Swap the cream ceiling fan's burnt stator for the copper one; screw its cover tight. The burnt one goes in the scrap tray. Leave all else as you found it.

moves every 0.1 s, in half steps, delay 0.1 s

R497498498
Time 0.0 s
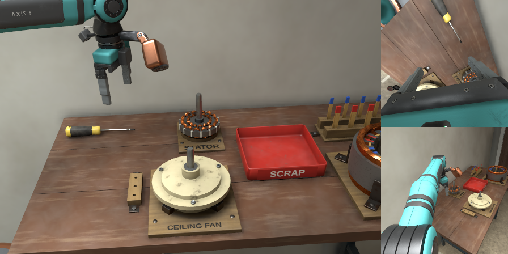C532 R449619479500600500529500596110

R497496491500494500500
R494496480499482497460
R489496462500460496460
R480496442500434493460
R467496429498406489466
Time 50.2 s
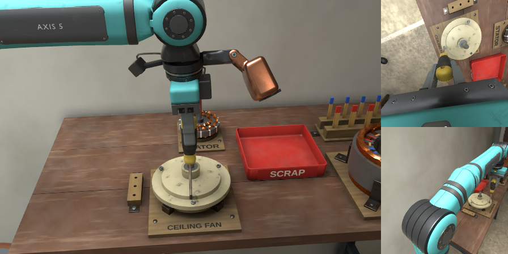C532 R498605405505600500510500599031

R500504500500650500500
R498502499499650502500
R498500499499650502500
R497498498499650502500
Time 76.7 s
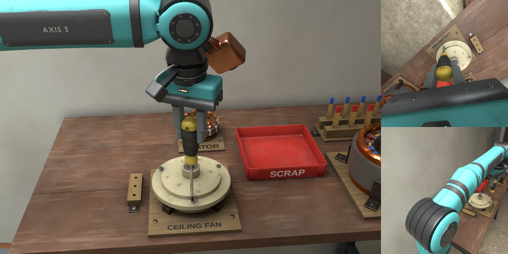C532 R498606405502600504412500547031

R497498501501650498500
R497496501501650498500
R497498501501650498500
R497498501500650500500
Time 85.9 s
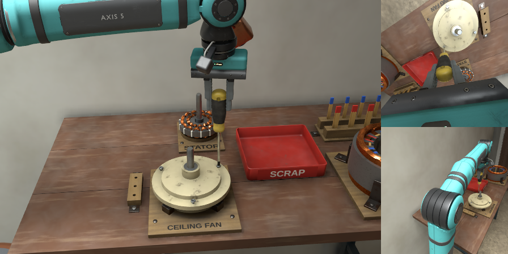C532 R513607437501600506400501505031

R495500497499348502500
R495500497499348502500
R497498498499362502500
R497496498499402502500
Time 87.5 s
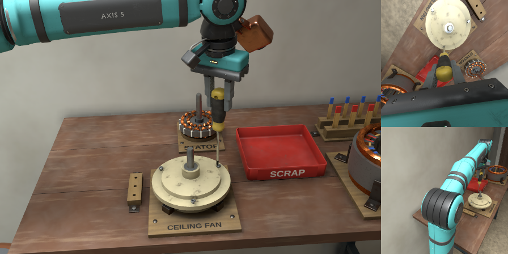C532 R513606436502600504419499558031

R497498498498650499500
R498498499498650499500
R498498499500650500500
R498498499500650500500
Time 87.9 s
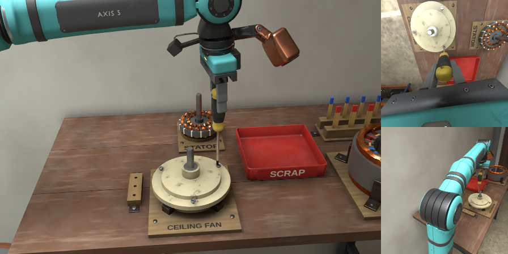C532 R513607436505600501487500599031

R498498499500650500500
R497498498498650499500
R496498500498650499500
R496498500498650499500
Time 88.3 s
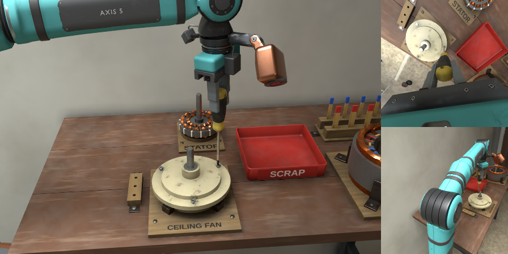C532 R513607436504600497563500578031

R496496500500650500500
R497496498500650500500
R498498499500650500500
R497500498500650500500
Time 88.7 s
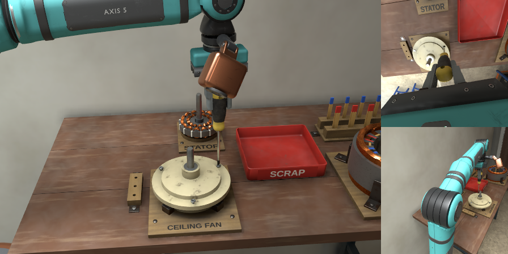C532 R513607436501600495600499507031

R498504499502642501500
R498504499502604501500
R498502499502560501500
hold
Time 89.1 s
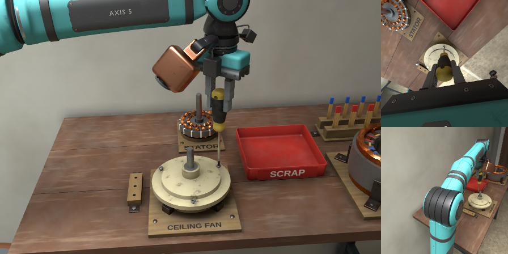C532 R513607436497600496580500441031

hold
hold
hold
R497502498500454500500
R497500498500408500500
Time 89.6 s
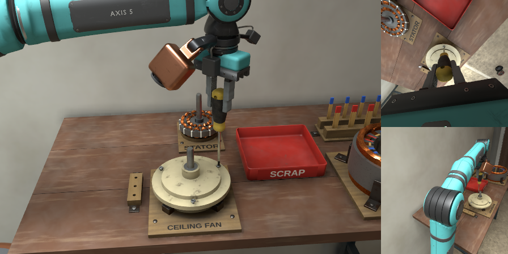C532 R513607436497600496576500436031

R498500499500368500500
R498500499500354500500
R498500499499350502500
R497500501500348500500
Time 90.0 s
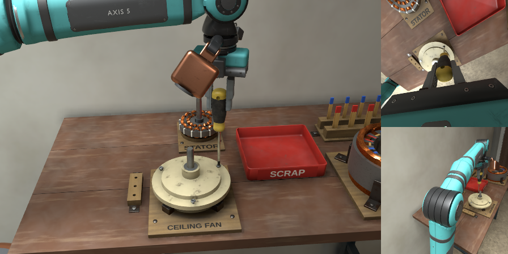C532 R513607436500600495599500485031

R496500500500348500500
R496500500502346501500
R496498500502348501500
R496498500501348503500
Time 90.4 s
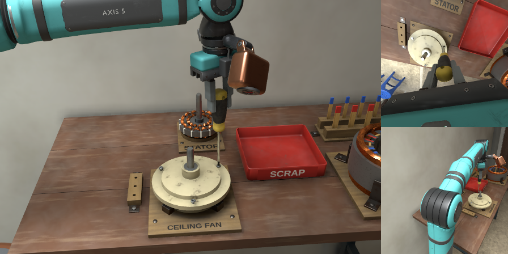C532 R513607436504600495579500562031

R496498500501348503500
R496498500501348503500
R496498500501348503500
R496498500501348503500
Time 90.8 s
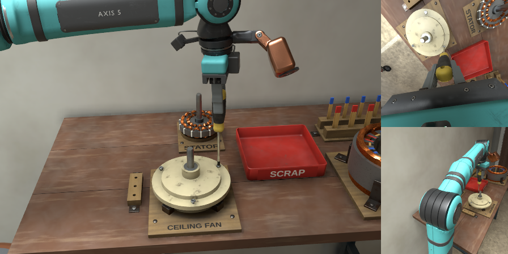C532 R514607436506600499509500600031

R496498500501348503500
R494498498501348503500
R494498498501348503500
R495498497501348503500
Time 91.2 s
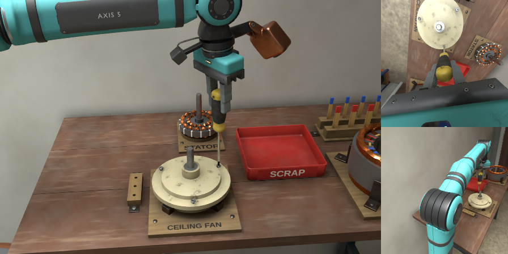C532 R514607437505600503433501574031

R497498498500348504500
R497498498498350503500
R497498498498350503500
R495498497499350502500
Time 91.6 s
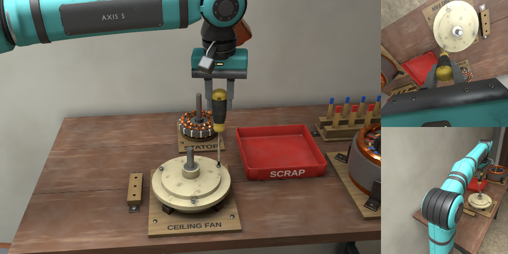C532 R513607437501600506400501501031

R495498497499350502500
R497498498499352502500
R497494498499386502500
R497492498499434502500
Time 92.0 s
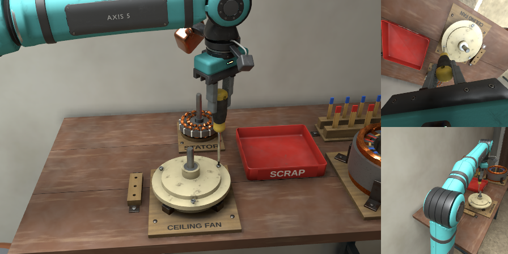C532 R513607436497600504430501428031

R497490498499508502500
R497490498497574501500
R497492498497620501500
R498496499500640500500
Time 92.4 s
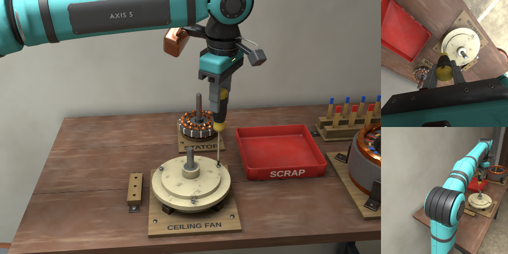C532 R513606436495600503442500419031

R498496499501646498500
R497496498501648498500
R498496499499650497500
R498498499499650497500
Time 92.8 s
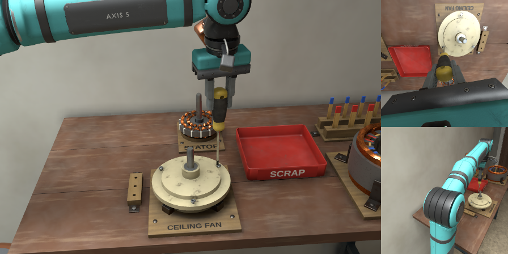C532 R513606436498600505402499482031

R498496499499650497500
R498496499499650497500
R497496498500650500500
R497496498500650500500
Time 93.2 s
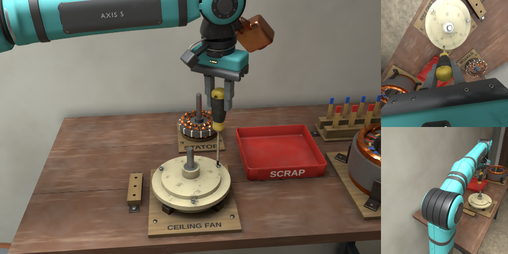C532 R513606436503600504420500560031

R497496498500650500500
R498496499498650499500
R498496499498650499500
R497496501498650499500
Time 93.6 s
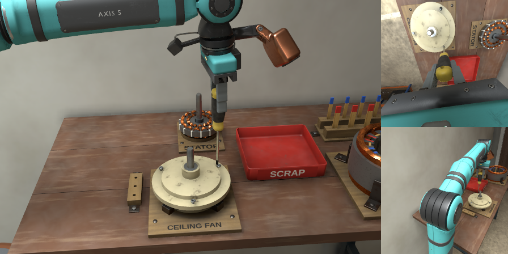C532 R513606436505600501489499599031

R497496501498650499500
R496496500498650499500
R497498498498650499500
R497498498500650500500
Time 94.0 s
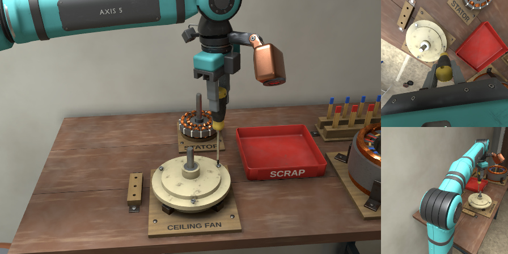C532 R513606436504600497565500576031

R497498498499650502500
R497496498500650500500
R498500499499650502500
R497502498500648500500
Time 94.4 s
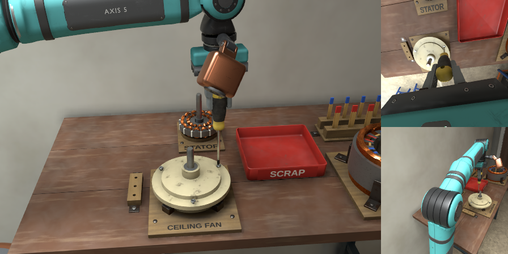C532 R513606436501600494600500505031

R498504499500594500500
R498502499502506501500
R497500498500422500500
R497498498502374501500
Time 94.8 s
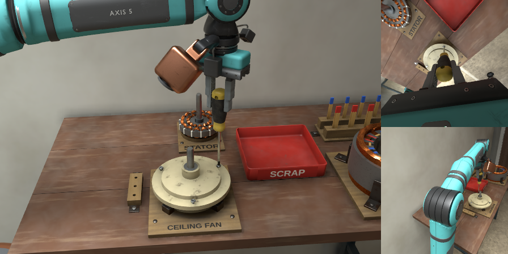C532 R513607436498600495586500450031

R497498498500356500500
R498498499500350500500
R497498501499350502500
R497498501500348500500
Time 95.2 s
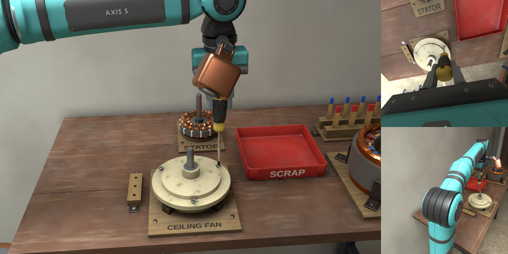C532 R513607436501600495598500518031

R496498500502350501500
R496498500502348501500
R496498500501350503500
R496498500501348503500
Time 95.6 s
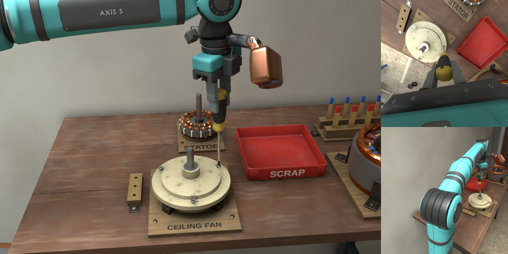C532 R514607436505600497554500584031

R496498500501348503500
R496498500501348503500
R496498500501350503500
R496498500501350503500
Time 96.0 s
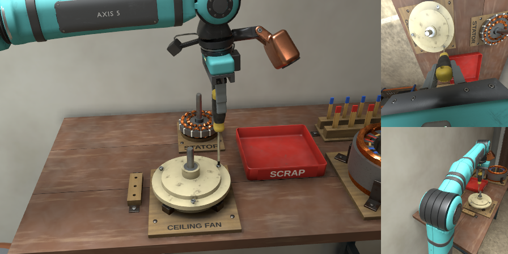C532 R514607436506600501476500597031

R494498498501350503500
R494498498501348503500
R495498497499350502500
R497498498498350503500
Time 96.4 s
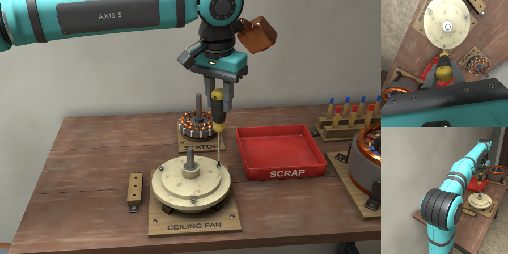C532 R513607436504600505413501549031

R497498498498350503500
R497498498498350503500
R495498497499350502500
R495498497499350502500
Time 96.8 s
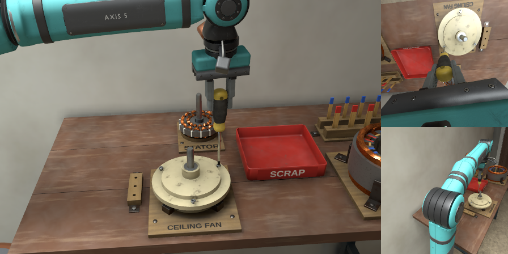C532 R513607437499600505405501470031

R497498498499370502500
R497498498499412502500
hold
hold
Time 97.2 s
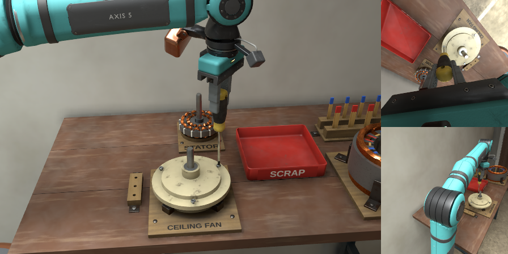C532 R513607436496600503449501414031

hold
hold
R497494498
R497492498499508502500
R497490498499546502500
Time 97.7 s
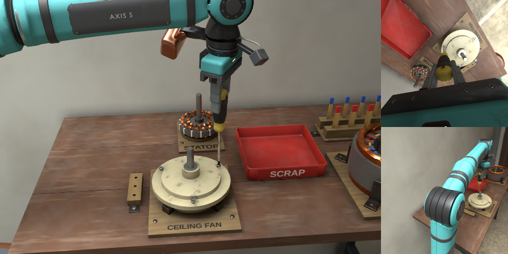C532 R513607436496600503455501411031

R497492498499590502500
R497494498497626501500
R498496499498642499500
R498496499498648499500
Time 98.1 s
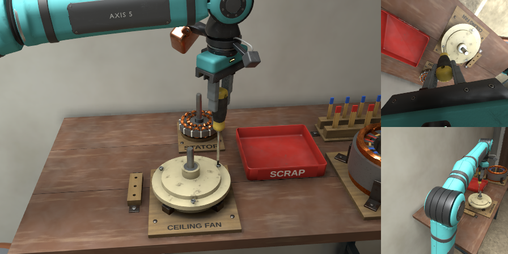C532 R513606436496600504426499433031

R498496499501650498500
R498496499501650498500
R498496499501650498500
R498496499499650497500
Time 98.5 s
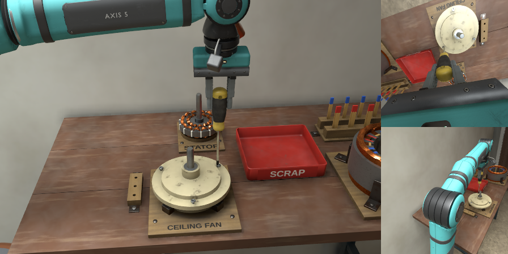C532 R513606436499600505400499507031

R498496499498650499500
R497496498498650499500
R497496498498650499500
R497498498498650499500
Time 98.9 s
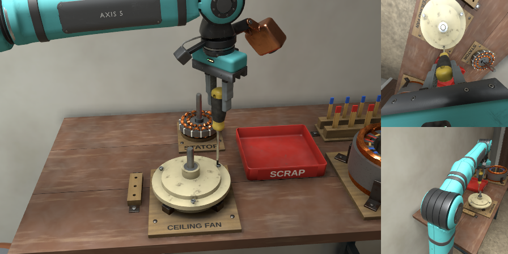C532 R513606436503600503437499578031

R498496499498650499500
R497498501498650499500
R497496501498650499500
R496496500498650499500
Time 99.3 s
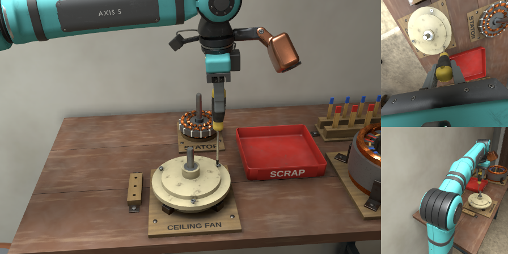C532 R513606436505600500513500599031

R497496498498650499500
R497496498500650500500
R497498498500650500500
R497498498500650500500
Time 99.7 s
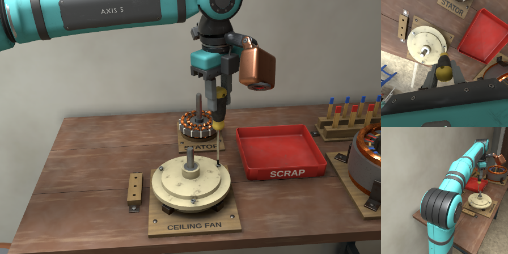C532 R513606436503600496581500558031

R497498498500648500500
R498500499499650502500
R498504499499644502500
R498504499499576502500
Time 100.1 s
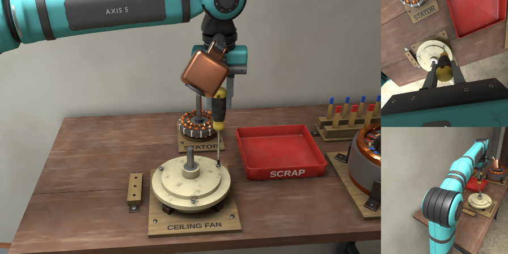C532 R513606436500600495598499481031

R497502498500488500500
R497500498502408501500
R497500498502368501500
R498500499500354500500
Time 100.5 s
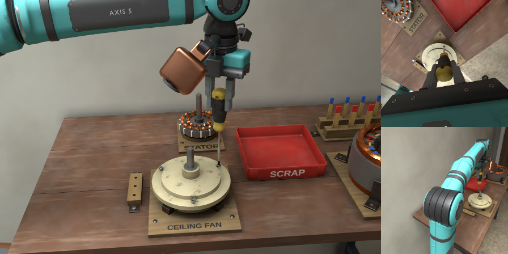C532 R513607436498600495593500464031

R497500501500350500500
R497500501500350500500
R497500501502350501500
R497500501501350503500
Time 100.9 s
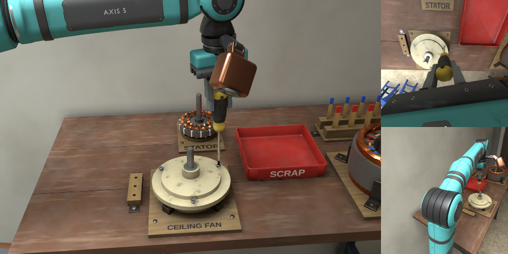C532 R513607436503600495591500541031

R496500500501348503500
R496500500502348501500
R496500500501348503500
R496500500501348503500
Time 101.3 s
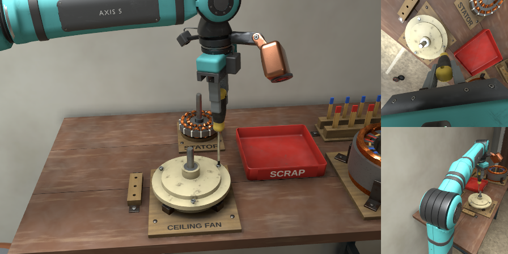C532 R514607436506600498532500595031

R496500500501348503500
R494500498501348503500
R494500498501350503500
R496500500500350504500
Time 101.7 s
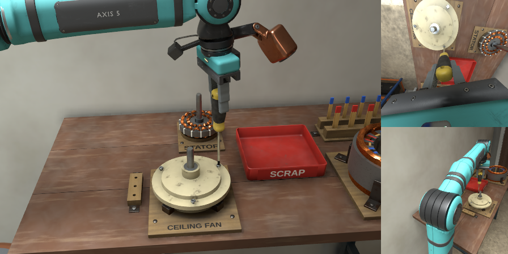C532 R514607436506600502453501588031

R497500498500350504500
R497500498500348504500
R495500497501348503500
R495500497499348502500
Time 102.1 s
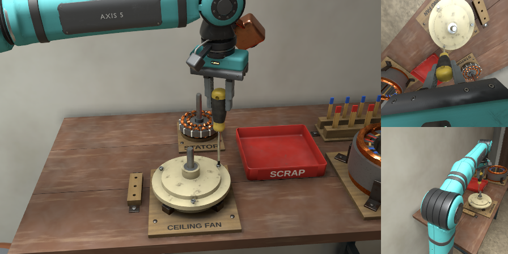C532 R514607437502600505404501527031

R495500497499348502500
R497500498499350502500
R497500498498350503500
R497496498499378502500
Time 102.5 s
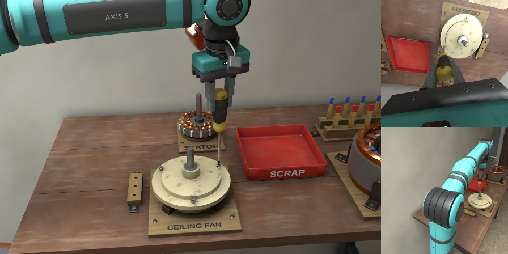C532 R513607436498600505415501448031

R497492498497420501500
R497492498499490502500
R497490498497560501500
R497492498499612502500
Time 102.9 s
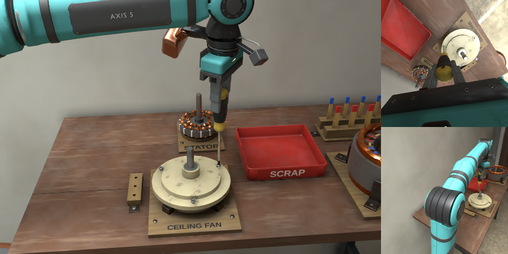C532 R513606436495600503452500412031

R498496499500638500500
R498496499501646498500
R498496499499648497500
R498496499498648499500
